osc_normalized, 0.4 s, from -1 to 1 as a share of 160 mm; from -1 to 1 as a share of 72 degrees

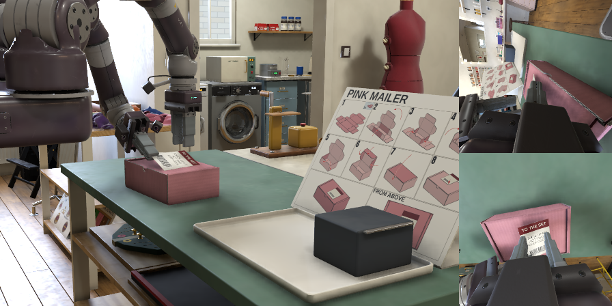R 453 165 129, 0 -1 -100, 12 -99 1, 36. L 379 189 98, 10 -89 -45, -4 45 -89, 0. Base. Camera -152 -1120 357, 49 85 -18, 87 -50 0

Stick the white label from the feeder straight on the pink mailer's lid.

[0.018, -0.001, -0.207, 0.000, 0.000, 0.000, 0.23, 0.000, -0.007, -0.024, 0.000, 0.000, 0.000, 1.00, 0.000, 0.000, 0.000]
